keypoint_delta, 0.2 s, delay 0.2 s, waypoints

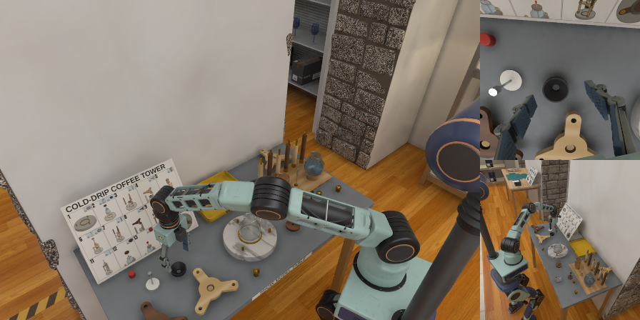R -226 1011 733, 1 100 0, 53 -1 85, 89. Base. Camera 1846, 0 62 78, 100 1 0

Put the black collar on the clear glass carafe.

R498536490505500508495500492 B500500500
